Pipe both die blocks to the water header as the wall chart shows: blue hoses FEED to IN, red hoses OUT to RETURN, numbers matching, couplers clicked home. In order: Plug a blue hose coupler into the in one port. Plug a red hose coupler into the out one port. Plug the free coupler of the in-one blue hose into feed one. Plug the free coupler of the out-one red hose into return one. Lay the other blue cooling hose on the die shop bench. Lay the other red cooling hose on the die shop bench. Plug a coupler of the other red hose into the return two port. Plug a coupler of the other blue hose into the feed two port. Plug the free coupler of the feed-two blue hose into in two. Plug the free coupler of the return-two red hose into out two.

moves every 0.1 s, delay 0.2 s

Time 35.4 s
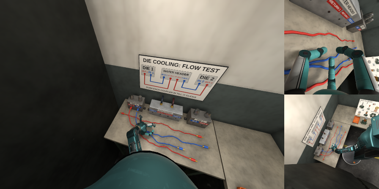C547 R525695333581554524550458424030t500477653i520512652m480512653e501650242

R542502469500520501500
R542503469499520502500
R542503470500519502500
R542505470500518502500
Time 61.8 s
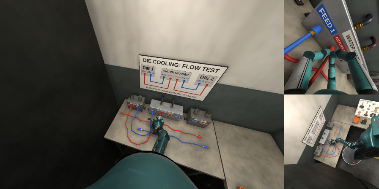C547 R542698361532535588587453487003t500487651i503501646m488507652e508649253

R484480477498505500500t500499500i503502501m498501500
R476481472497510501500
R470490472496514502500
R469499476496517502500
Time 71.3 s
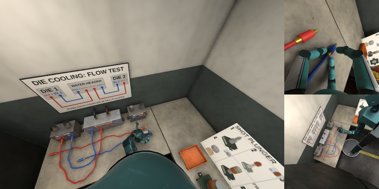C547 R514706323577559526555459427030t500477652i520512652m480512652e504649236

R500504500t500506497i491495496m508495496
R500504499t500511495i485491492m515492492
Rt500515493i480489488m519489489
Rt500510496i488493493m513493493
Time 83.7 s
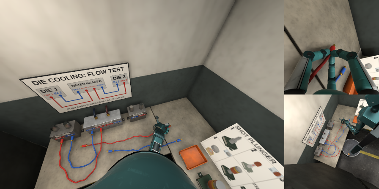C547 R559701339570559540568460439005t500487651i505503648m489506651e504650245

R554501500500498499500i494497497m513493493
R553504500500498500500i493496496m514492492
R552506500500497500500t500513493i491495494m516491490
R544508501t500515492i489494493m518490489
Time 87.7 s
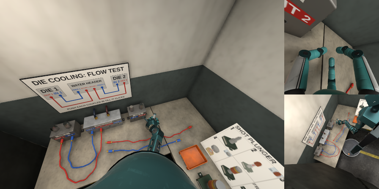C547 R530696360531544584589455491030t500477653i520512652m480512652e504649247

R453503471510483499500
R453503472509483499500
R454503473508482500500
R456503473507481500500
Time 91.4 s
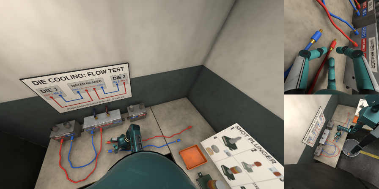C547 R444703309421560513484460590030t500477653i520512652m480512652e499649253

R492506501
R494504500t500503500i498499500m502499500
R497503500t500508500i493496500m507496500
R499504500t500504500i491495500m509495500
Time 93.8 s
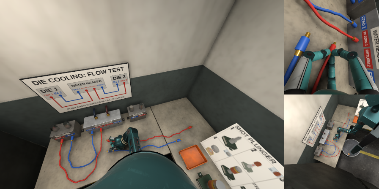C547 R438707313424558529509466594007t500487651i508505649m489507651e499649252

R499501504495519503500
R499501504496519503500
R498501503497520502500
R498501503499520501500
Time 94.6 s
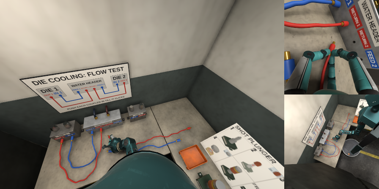C547 R437707317445558561558475577006t500487651i507504649m489507651e503650238

R498500503501519501500
R498499503503519501500
R499497503505519501500
R498495502508517501500
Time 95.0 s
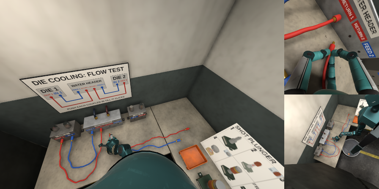C547 R437706318463557574577475558006t500487651i507504649m489507651e506649234

R498493501510513499500
R497492501511510496500t500510496i494497497m512493493
R496491503510507494500
R494489506509505493500i496498498
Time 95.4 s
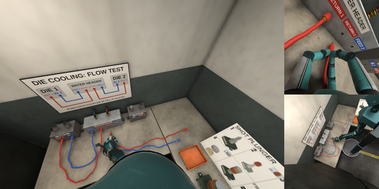C547 R437705319479549585587470539003t500487651i503502647m489506651e509649234

R495489510507504492500m514492492
R496490512504503494500
R497494510502502496500
hold
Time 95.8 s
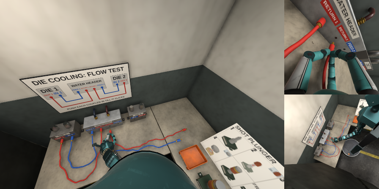C547 R435700322491538592586456527003t500487652i503502647m489507652e507649238

R500499501
hold
hold
hold
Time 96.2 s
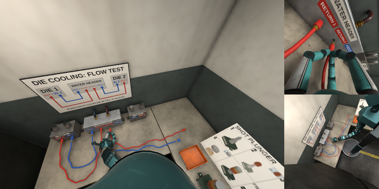C547 R434698324493537593585453525003t500487652i503502647m489507652e505650239

hold
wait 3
R498500504
R496500507
R496500507
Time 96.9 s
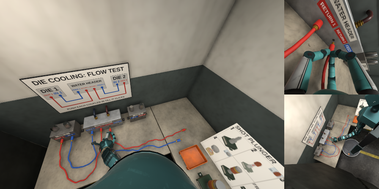C547 R434698324493537593585453525003t500487652i503502647m489507652e505650239

R498500505
R499500504
R499500505
R499500505
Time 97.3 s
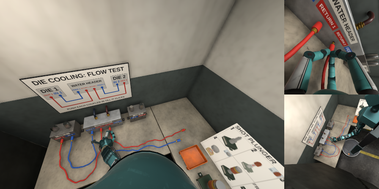C547 R433698327493537593585453525003t500487652i503502647m489507652e503650240

R498500505
R498499505
R498499506t500512494i494497497m515491491
R498499506t500513493i493496495m517490489
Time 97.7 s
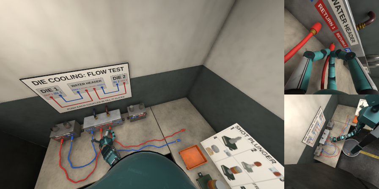C547 R432699329493537592585454525003t500487652i503502647m489507652e502650241

Rt500515492i491495494m519489488
Rt500516492i490494493m520489487
hold
hold
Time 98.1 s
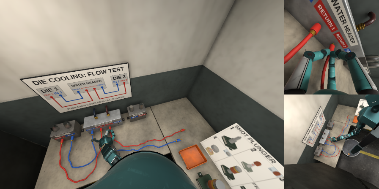C547 R432698330493538592585453525003t500487652i503502647m489506652e501650242

hold
R500498504497500499500
R500497505495499499500
R498497507496499499500
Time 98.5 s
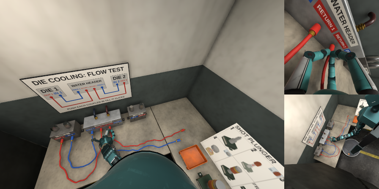C547 R432698330493538592585453526002t500487652i503502647m489506652e501650242

R498499508
R497498511
R495498514
R494498517
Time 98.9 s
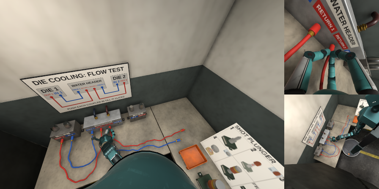C547 R432698331492543590584454529002t500487652i502501647m489506652e500650243

R494498520
R494499519
R493498520t500512495i495497498m515491491
Rt500507497i500500501m510494495
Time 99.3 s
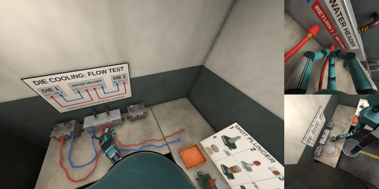C546 R431698334492543590584454529001t500488651i502501646m489506652e498650246

R494498518t500504498i504502503m506496497
R498504506499500500500
hold
R498503506
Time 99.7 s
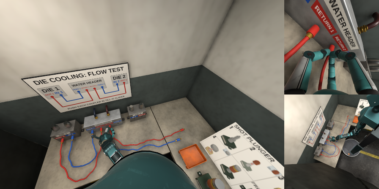C546 R431698334492544590583453530002t500487651i502501646m488507652e497650247

hold
hold
R499501506
R499501505
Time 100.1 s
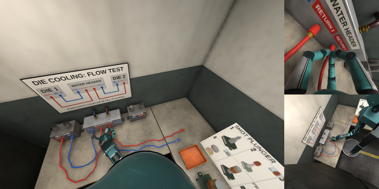C547 R431698333492545589583454531003t500487651i502501646m488507652e498650245

R499501504
R499501503
R499500502
R500500500501501500500
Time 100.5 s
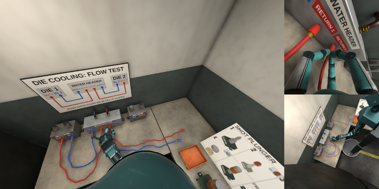C547 R431698332492545589583454530003t500487651i502501646m488507652e499650244

R500500497503501501500
R501500496t500506498i501501502m509495496
Rt500507497i500500501m510494494
R501500497t500508497i498499500m511494494
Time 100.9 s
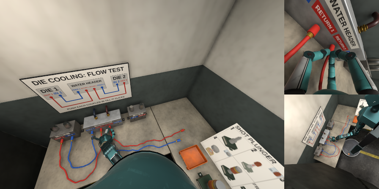C547 R432698331493542590584454529004t500487652i503502647m488507652e500650243

Rt500509496i497498499m512493493
Rt500510495i496498498m513492492
Rt500512495i495497497m515491491
Rt500512494i495497496
R500501499t500510495i498499498m513493492
R500501502t500501498i507504502m504498496
Rt500492500i516509505m494503499
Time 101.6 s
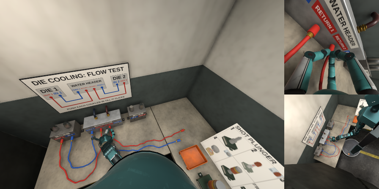C547 R432698331493542591584454528001t500488652i501501647m489506653e500650242

R500500502t500490500i518510505m491505500
R500495496t500489501i515509504m491505501
R501485487t500495501i507504502
R502478478500497500500m498501501
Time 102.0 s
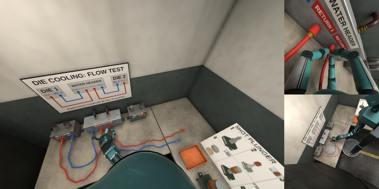C547 R432698332493542590584454528018t500481652i513508651m485509651e500650243

R502475473500492500500t500501500
R502481474499487500500m501500500
R500490477498484500500
R493497478498482500500
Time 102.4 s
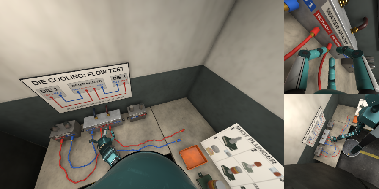C547 R432690324488543590582454533031t500476653i520512653m479512653e506650238

R482501476499482500500
R470505476499485500500
R460508477499489500500
R456509478500491500500
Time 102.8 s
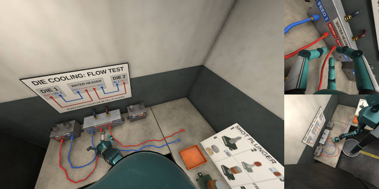C547 R428688314467545583572455553030t500477652i520512653m480512653e511649233

R458512478500491500500
R475512480499489499500
R499510483497485498500
R521507487496482498500
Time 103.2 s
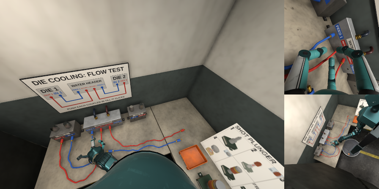C547 R411692304456545578563455562030t500477652i520512653m480512653e506650239

R534504490496482498500
R540502492497482497500
R543502494497482497500
R545503495497482496500
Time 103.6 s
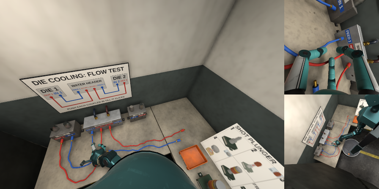C547 R416695298441550563546456577030t500477652i520512653m480512653e510649235

R546503496498483496500
R546505496498483495500
R545506497498483495500
R539507498498484495500
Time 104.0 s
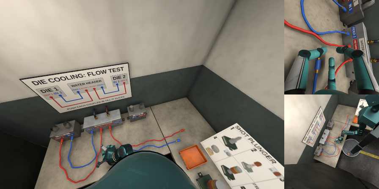C547 R432696295430554547526458587030t500477652i520512653m480512653e509648227

R532508498499486495500
R521510500499490496500
R509512502499493497500
R502510502499496497500
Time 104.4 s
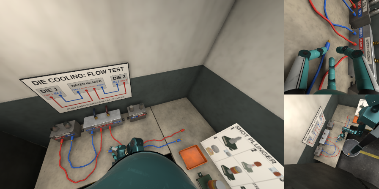C547 R450698292424559526500459591030t500477652i520512653m480512653e503649229

hold
hold
hold
hold
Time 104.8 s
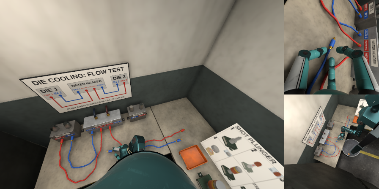C547 R452702292423561520492460591030t500477652i520512653m480512653e503649232

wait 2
R492506504501498502500
R485511506501496504500
R484511505
R488508503
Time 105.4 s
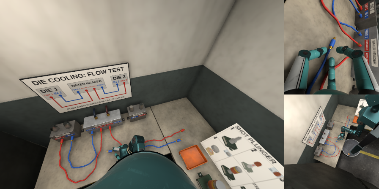C547 R452702293424562520492460591030t500477652i520512653m480512653e503649233

R491506502
R494505501t500503500i497498500m503498500
R497504501t500507501i492495500m507496500
R499505501t500501500i496498498m503498499
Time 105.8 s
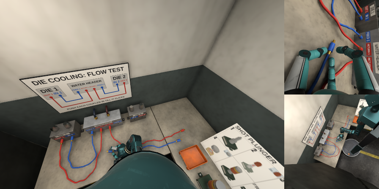C547 R445706295421559518490459591029t500478652i520512653m480511652e503650237

R499505501t500508497i488493494m511493495
R500505501t500511495i484491491m516491492
Rt500511495i485491492m515491492
Rt500510496m514492492
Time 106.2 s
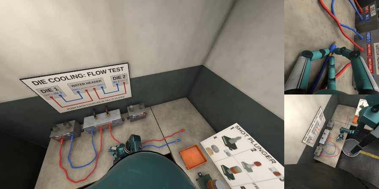C547 R444707295421558518490459591014t500485651i513508651m487508651e502650239

R500503500500500499500t500511495i486492492m515491491
Ri485491491m516491490
R500500500t500512494m517490490
R500496500
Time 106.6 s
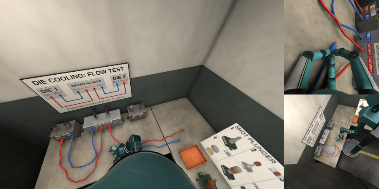C547 R444707295421558518490459591009t500487650i510506650m489507651e502650239

R500490500
R500486500
R501484500t500508496i493496496m511493493
R501485500t500509496
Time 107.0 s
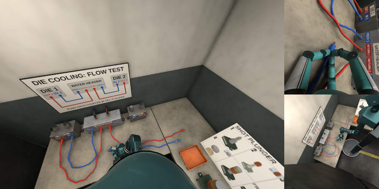C547 R445705295421559518490459591006t500487651i507504648m489506651e503650238

R500490500
R500494500
hold
hold
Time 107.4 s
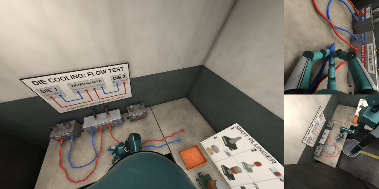C547 R445700295421559518490459591004t500486651i503502647m489506651e503650237

hold
R505496504500504501500
R510492508501509502500
R513489512501514503500
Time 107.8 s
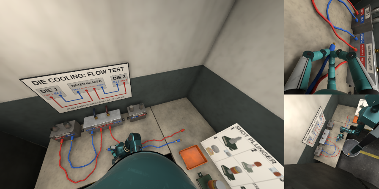C547 R445699295421559518490459591004t500486651i503502647m489506651e503650237

R514488516501517503500
R512489519501518503500
R509492521502518503500
R504495523502519503500
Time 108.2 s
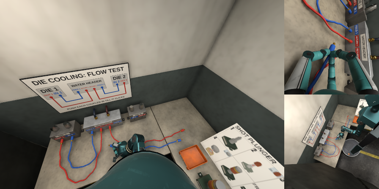C547 R450695300424556532508458591004t500486651i503502647m489506651e503649232

R500499525502519503500
R495502526502518502500
R494504525502518502500t500511495i495497497m514492492
R494505522502519502500t500512494i493496496m516491490
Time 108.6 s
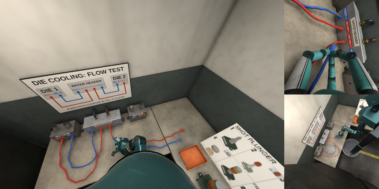C547 R452693310433552553533457584004t500486651i503502647m489506651e503649229

R495505519503519502500t500514493i491495494m518490489
R497506514503518502500
R499505511504518502500
R502505507504519502500i491495494
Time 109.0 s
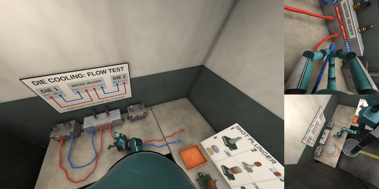C547 R450694319446549568552456573003t500487651i503502647m489506651e505649229

R503505505504518502500
R503505503505518502500
R503505504505518501500t500512494i494496496m515491491
R502504506505516501500t500513493i492495495m517490489
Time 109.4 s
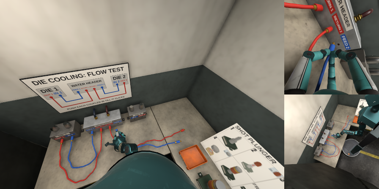C547 R451697324467543584572455552003t500487651i503502647m489506651e508648226

R500502509504513501500t500514493i491495494m518490488
R498501511503509501500t500512494i493496496m515491490
R497501513502506501500t500510496i496498498m513493493
R498501509
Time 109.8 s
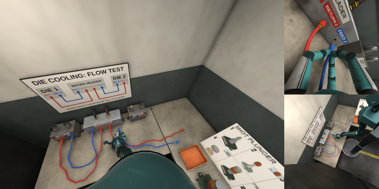C547 R452698327485537591582453533003t500487651i503502647m489506651e511648228

Rt500510495
Rt500511495i495497497m514492492
hold
hold
